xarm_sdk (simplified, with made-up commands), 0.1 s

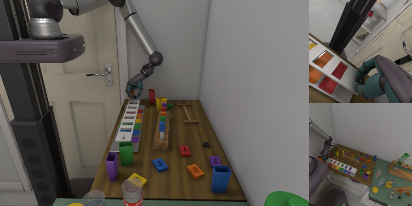R 378 160 70, 0 0 -100, -100 4 0, 15, tips 17 34 123, 24 61 125, 6 66 125, -10 40 59, -21 40 53. Camera 438 -844 493, 4 91 -42, 100 -4 1
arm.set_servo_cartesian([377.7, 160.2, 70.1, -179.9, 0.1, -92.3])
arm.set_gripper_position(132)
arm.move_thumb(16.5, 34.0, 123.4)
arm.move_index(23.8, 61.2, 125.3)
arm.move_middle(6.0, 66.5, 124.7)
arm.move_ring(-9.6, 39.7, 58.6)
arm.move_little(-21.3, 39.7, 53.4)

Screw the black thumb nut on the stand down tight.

arm.set_servo_cartesian([377.2, 164.8, 69.5, -179.9, 0.0, -113.8])
arm.set_gripper_position(4)
arm.move_thumb(16.8, 51.5, 117.2)
arm.move_index(21.9, 51.1, 122.0)
arm.move_middle(5.3, 56.9, 120.8)
arm.move_ring(-9.6, 40.8, 57.3)
arm.move_little(-21.3, 40.7, 52.0)
